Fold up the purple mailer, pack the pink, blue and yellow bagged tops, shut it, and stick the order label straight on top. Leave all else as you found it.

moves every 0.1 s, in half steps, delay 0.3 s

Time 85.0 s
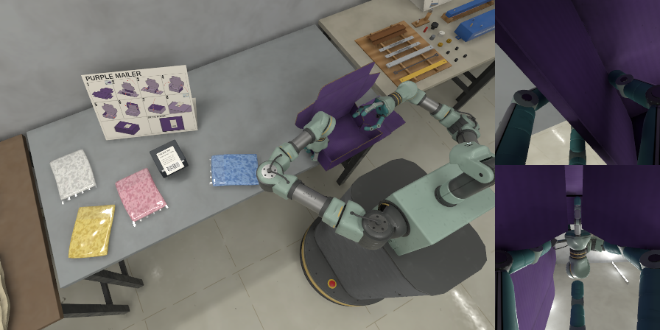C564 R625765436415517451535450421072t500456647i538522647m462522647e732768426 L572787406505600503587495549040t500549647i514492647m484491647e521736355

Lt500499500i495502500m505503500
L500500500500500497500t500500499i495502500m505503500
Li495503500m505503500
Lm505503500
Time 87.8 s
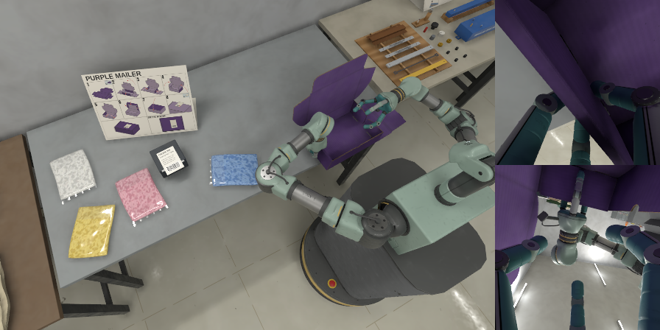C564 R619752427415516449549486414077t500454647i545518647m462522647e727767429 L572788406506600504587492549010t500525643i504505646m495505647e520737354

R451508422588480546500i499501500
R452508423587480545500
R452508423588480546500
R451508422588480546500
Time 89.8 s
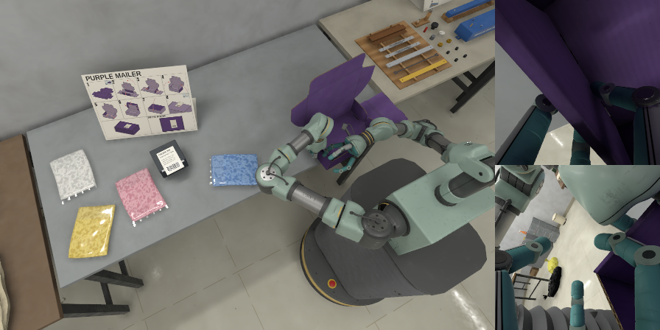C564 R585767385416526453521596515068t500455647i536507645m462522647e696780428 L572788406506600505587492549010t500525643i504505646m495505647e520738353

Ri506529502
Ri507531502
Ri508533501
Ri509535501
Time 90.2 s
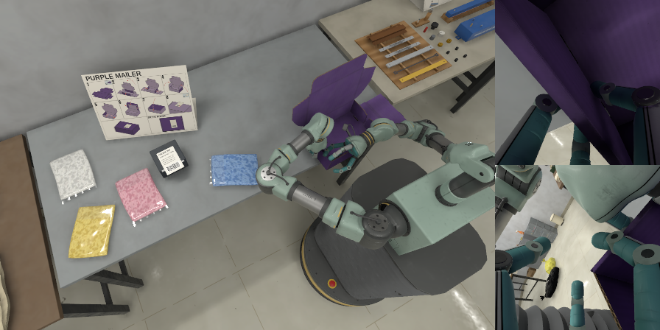C564 R585767385415527454521596517068t500455647i536506645m462522647e696780428 L572788406506600505587492550010t500525643i504505646m495505647e520738353

Ri510536500 Lt500488495i469513474m532513473
R500502500i511538500 L502512496t500494498i483506490m517506490
R508472507489498496500i511539499 L502508496t500501500i499500500m500500501
R530454530i511539498 L503504498t500501500i501499500m499499500
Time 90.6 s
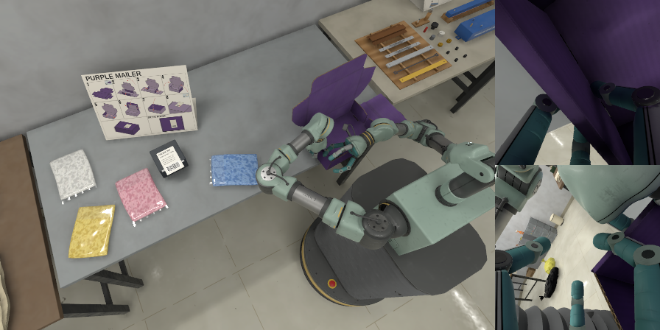C564 R585767385415527454521596517068t500455647i536509645m462522647e696780428 L572788406506600505587492550010t500525643i504505646m495505647e520738353

R560452560i511531496 L502498496t500502500i502498499m498499499
R592460588i507523495 L503488498t500502500i503498499m498498499e502502503
R609464601i500504499 L505482496t500510501i510492499m491492499
R616468600499500498500i493482502 L505462496t500522503i521484500m478484500
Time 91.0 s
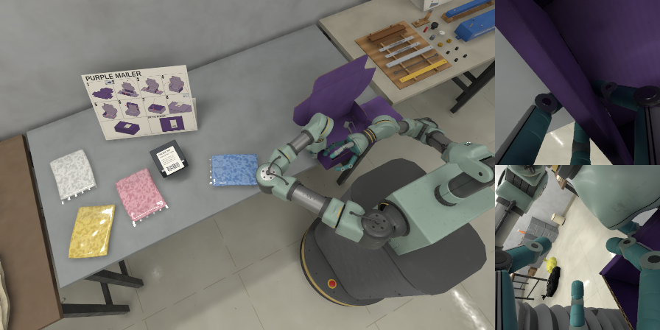C564 R587761388416526453522596515079t500455647i541533647m462522647e700775431 L572789406507600504587492549013t500528643i506504647m492504648e520738354

R618474596502500493500i491477503 L502430499t500528503i525480501m472478500
R622480588506498488500i493482501 L499402498t500519502i524481501m477481500
R624482584508498484500i497488500 L499390498t500507500
R627484582511498482500 L515400504498500501500t500498500
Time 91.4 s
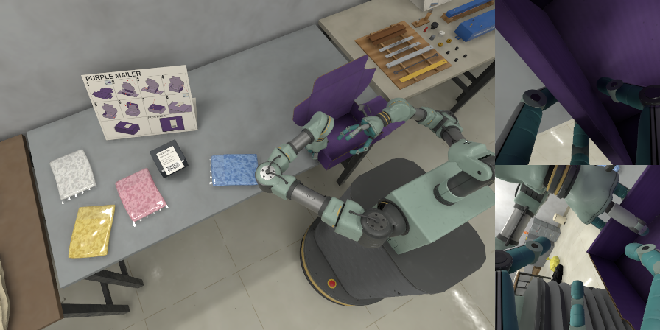C564 R606756406416527453523596514081t500455647i542538646m462522647e723766431 L572785406506600504587493549041t500544646i519494646m480494647e520735354

R629484580511500482500 L535416513498500504500t500495500
R629486580510500480500i500499500 L562446526496500508500t500494500
R628486579510500480500 L583476537494500509500t500494500
R626498567497508482500 L577522535494500509500t500493500e564506574
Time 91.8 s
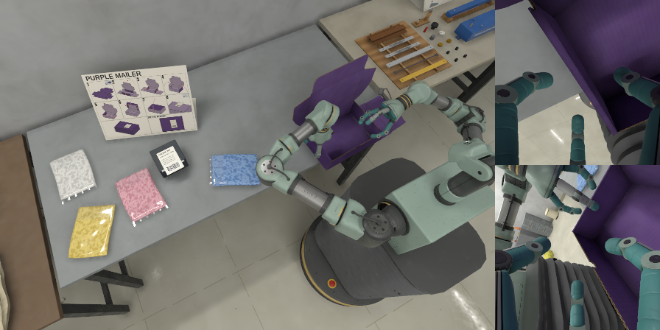C564 R629753422420538454533593519073t500455647i538523646m462522647e741754428 L573766407506600503587493549079t500555647i538479647m462479647e522722358

R626516547479522489500 L550566523t500494500e542548549
R613536517455538497500 L519596505
R592550488440548503500 L505606496
R575558470428554507500 L499596496
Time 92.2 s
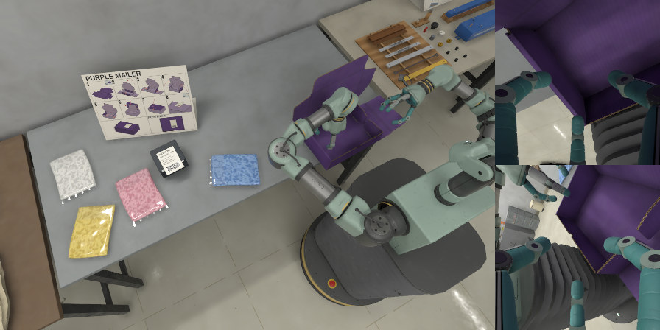C564 R653752436423547457543588519073t500455647i538522646m462522647e755743420 L586764413500600500587500549074t500547647i538478647m462478647e533721371

R569562465424556510500 L499578496
R569562465420560510500e536398445 L499558498
R570564467420562510500e520422460 L499546498
R572562466420562510500 L500532500
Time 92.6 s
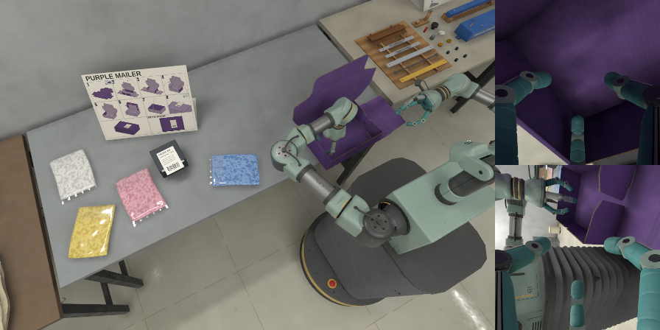C564 R669761435411531467540587473073t500455647i538522646m462522647e771726403 L588783413500600500587500549073t500545647i538478647m462478647e533733370

R572564463420562510500 L499518498
R555550470436550508500
R531528484464530505500
R509508496
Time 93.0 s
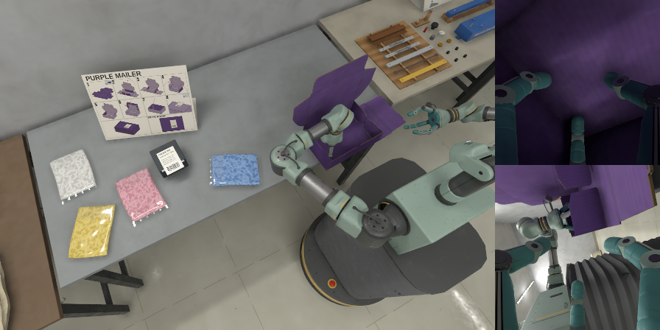C564 R682772430401514492515563423073t500455647i538522646m462522647e774714397 L588789413500600500587500550073t500544647i538478646m461478646e533736370

R500498500497502500500 Lm501500501
Lm501501502
hold
R498514501502498499500 Li501501501m502501502
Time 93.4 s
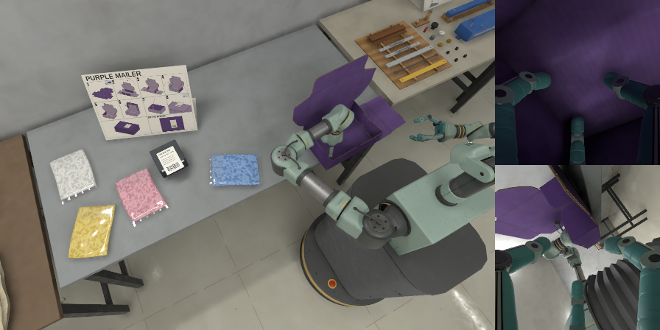C564 R688778427401511507498544410073t500455647i538522646m462522647e774713396 L588789413500600500587500549073t500544646i538478646m461478646e533736370

R500544503502496496500
R500570507505496494500 Li502500501
R498582511507496492500
R493568518507496492500
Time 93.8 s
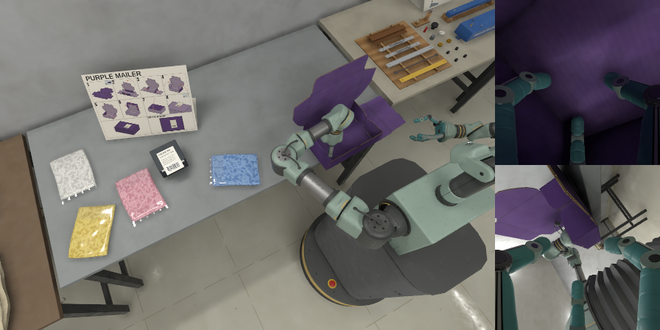C564 R688779428401511507499544410073t500455647i538522646m462522647e774715397 L588789413500600500587500550073t500544646i538478646m461478646e533736370

R483542523 L499518496m502501502
R473516531
R467502533 Li502501502
R471478527505494494500 Lm502501502
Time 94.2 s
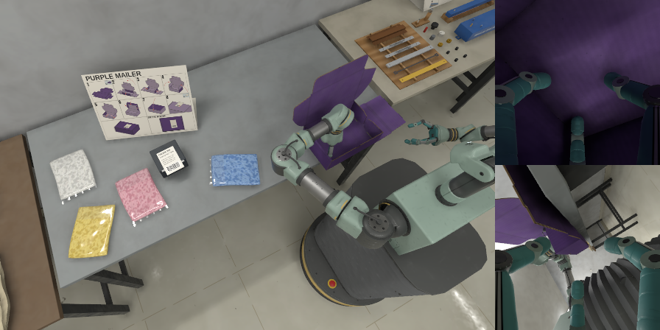C564 R688793430401515505503547412073t500455647i538522646m462522647e773726400 L588789413500600500587501550073t500544646i538478646m461477646e533736370

R477440520515478484500
R481412512527464477500
R474406509536454478500 Lm502501501
R469418509544452482500
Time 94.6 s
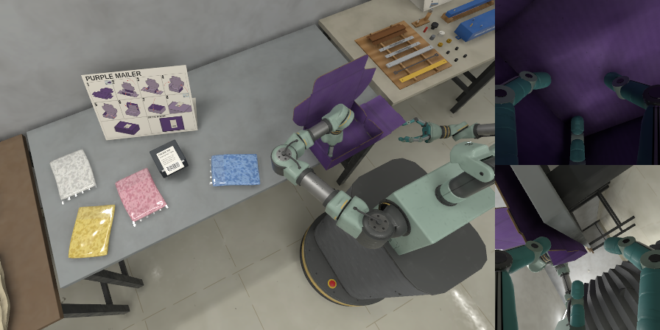C564 R683792435402517502506549413073t500456647i538522646m462522647e773728401 L588789413499600499587501550073t500544647i538478647m462478647e533736370

R463432511546452485500 Li502500501
R460446510552454489500
R457458513553454490500
R457464513554454492500
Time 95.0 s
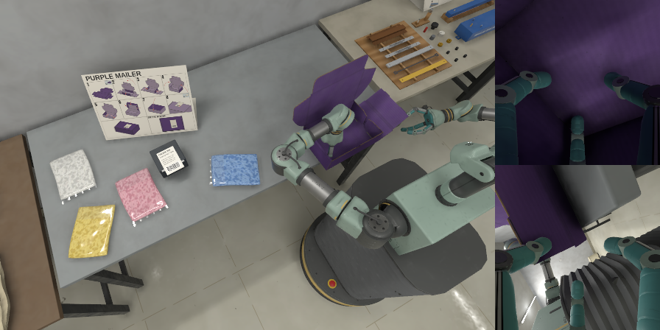C564 R678777437407532482535564432072t500457647i538522646m462522647e772724401 L588789413499600500587501550072t500544647i538478647m462478647e533736370

R455468514555456493500t500498500
R448468511554456495500
R436470508552454496500 Lm501501501
R424470505552452496500t500498500
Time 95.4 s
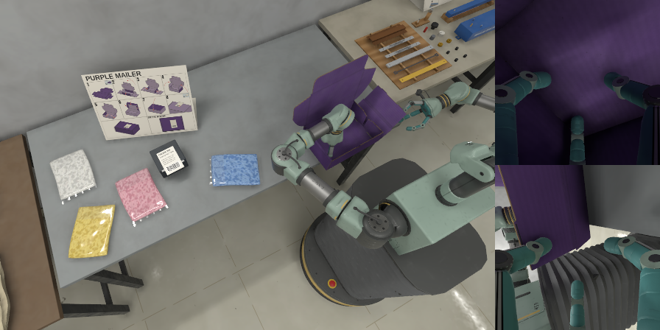C564 R671770439417545468554578469072t500457647i538522646m462522647e767734408 L588789413499600500587501550073t500544647i538478647m462478647e533736370

R417472503552452499500t500498500e412530579
R418484497542460499500 Li502500500
R426506488524476499500
R431528479
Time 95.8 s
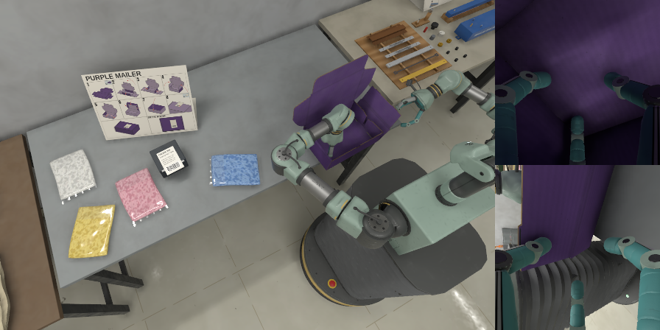C564 R660765440428559463559580512072t500456646i538522646m462522647e755743421 L588789413499600500587501550073t500544647i538478647m462478647e533736370

R433538475 Lm501500501
R441534479504500492500
R454526489511502479500 Li502500501
R466518498519502465500 Lm501501501
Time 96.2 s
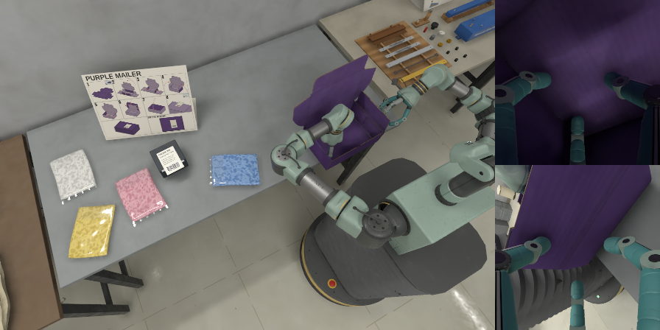C564 R647767438434564462556577532073t500455646i538522646m462522647e744747428 L588789413500600499587501550073t500544646i538478646m462478646e533736370

R474514502523502457500
R478512504526500455500t500501501
R482512506527500452500
R482514506528502451500
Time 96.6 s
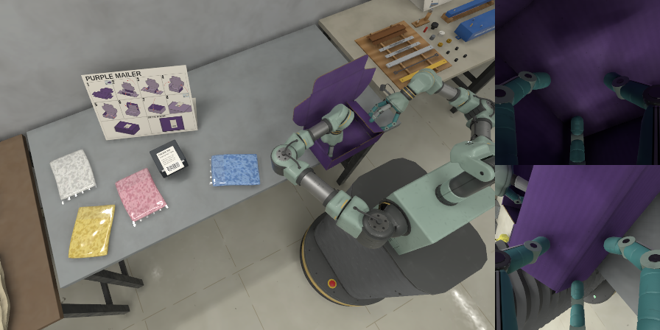C564 R640772437443575467565566537073t500454646i538522646m462522647e735746434 L588789413500600500587501550073t500544646i538478646m462478646e533736370

R483514508528502451500 Li502500502
R482518509529502453500t500501500 Lt500501501
R482524509528500454500
R484534512524500459500
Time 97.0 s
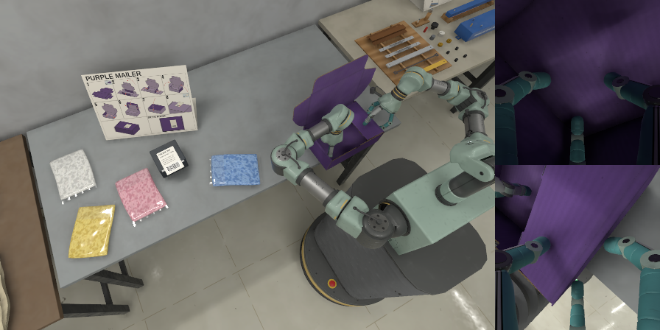C564 R637775438467592481580538546073t500455647i538522646m462522647e722737441 L588789413500600500587500550073t500544646i538478646m462478646e533736370

R490542517517502467500t500501500 Lt500501500
R501544522511502479500
R510542520506502488500
R515532514
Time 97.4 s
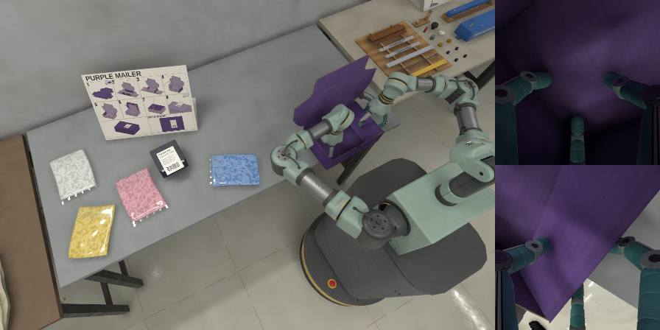C564 R635780441493600496586508550073t500455647i538522646m462522647e707730445 L588789413500600500587500549073t500544647i538478647m461478646e533736370

Lm502500502
R504506502
Li503499501
hold
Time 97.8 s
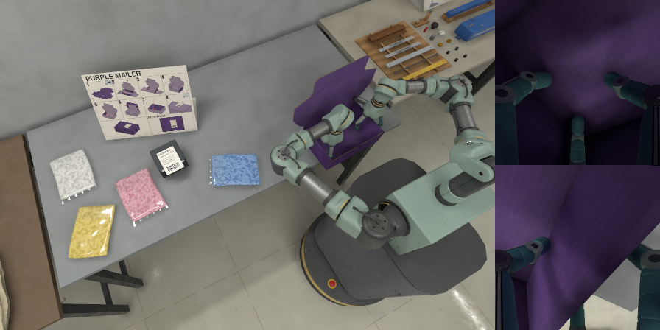C564 R637787444500600500587500549073t500455647i538522646m462522647e707732445 L588789413499600500587501550073t500544647i538478647m461478646e533736370

hold
Ri496498500m504497500
Rt500501500
R500500500500500500500i496498500m504497500
Ri496497500m505498500 Lm501500501
Ri496497500m505498500
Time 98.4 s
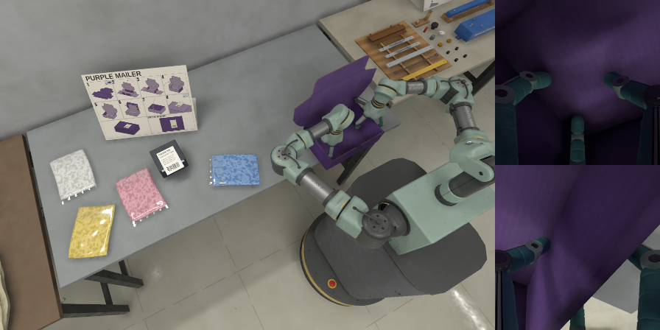C564 R637787444500600500587500549070t500455647i537521646m463521647e707732445 L588789413499600500587501550073t500545647i538478647m462478647e533736370

R500498497498500501500i496497500m505498500 Lt500500499
Ri496498500m505497500
Ri496498500m504497500
Rt500501500i496498500m504497500 Lt500500501
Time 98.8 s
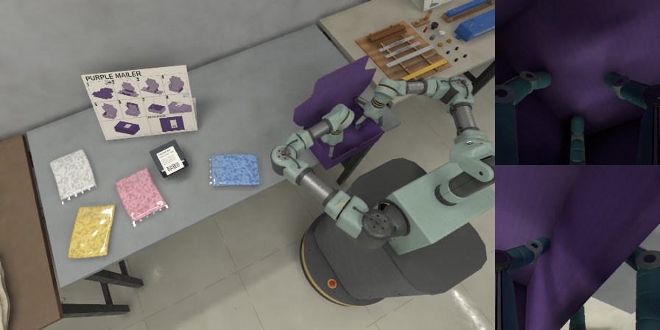C564 R637787444499600500587501549063t500455647i532518646m469518647e707732445 L588789413499600500587501550073t500544647i538478647m462478647e533736370

R500500500500500503500i496498500m505497500 Lt500500501i503499501
Ri496498500m505498500
Ri496498500m505498500
R499498498t500501500i496498500m505497500
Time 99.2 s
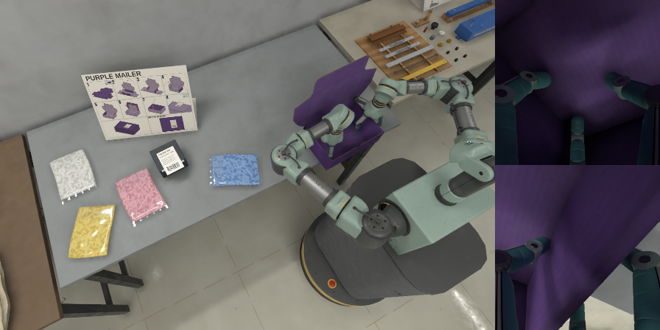C564 R637787444499600499587502549056t500455647i528516646m474515647e708732445 L588789413499600500587501550073t500545646i538478647m462478647e533736370

Ri496498500m504497500 Lm501500501
R499498498498500501500i496498500m505497500
Ri496498500m505497500
Ri496498500m505497500
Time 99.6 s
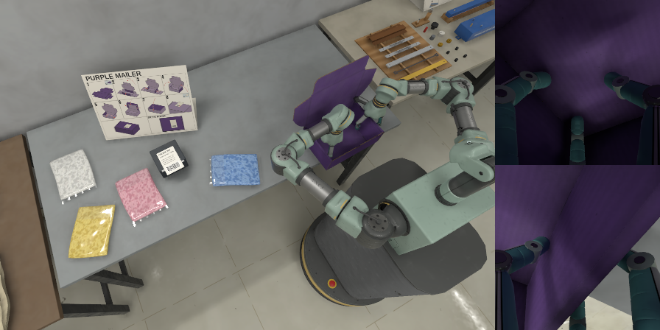C564 R637787444497600499587503549048t500455647i523514646m480512647e708733445 L588789413499600500587501550073t500544647i538478647m462478647e533736370

R502498499i496497500m505497499
Ri496497500m505497499
R502498499500500503500i496497500m505497500
Rt500501499i496498500
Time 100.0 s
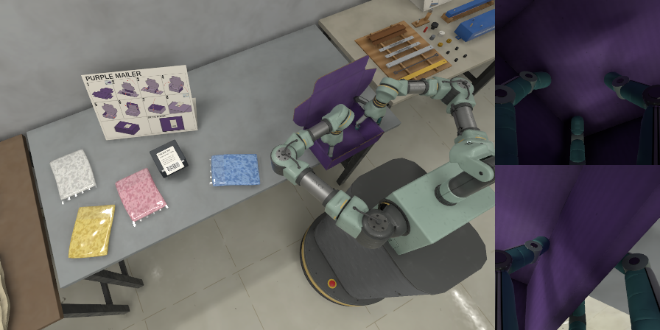C564 R637787444497600498587504549041t500454647i519511646m485509647e709733445 L588789413499600500587501550073t500544647i538478647m462478646e533736370

Ri496498500m504498500
Rt500501500i496498500m505497500
Rt500501500i496498500m505497500 Li503499500
R499498498498500501500t500501500i496497500m505497500
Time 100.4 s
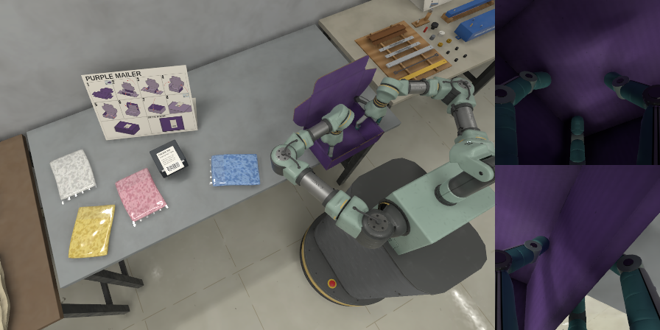C564 R637787444495600498587505549034t500453647i514508647m490506647e710733445 L588789413499600500587501550073t500544647i538478647m462478646e533736370

Rt500501500i496497500
Ri495497500 Li503499501
Rt500501500i499500499m503497498
Rt500511499i489494493m514491491
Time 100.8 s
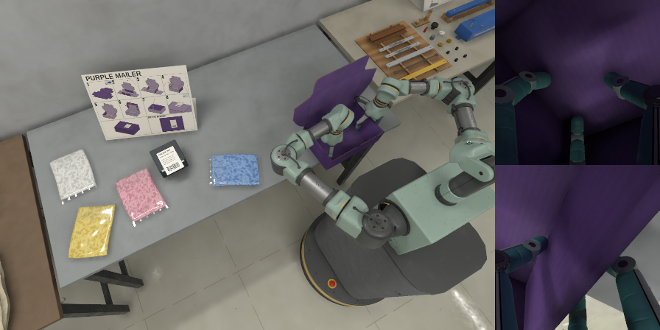C564 R637787444495600497587506549029t500452647i510506647m493505648e710734445 L588789413500600500587500550073t500544647i538478646m462478646e533736370

Rt500521496i479487484m524485481
Rt500528492i472484476m530481472
Rt500521493 Lm501501502
R496496498t500521493i470485476m532482472 Li503500502
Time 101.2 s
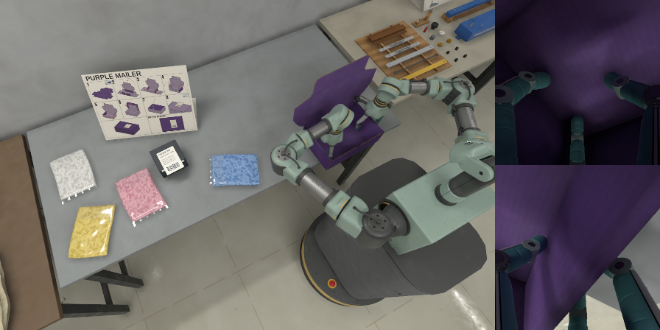C564 R637787444495600497587506549024t500455647i507504646m495504647e710734445 L588789413500600500587500550073t500544647i538478646m462477646e533736370

Rm532482473
R496496498500498503500
Rt500521493i470484476m533482472 Lt500500499
hold
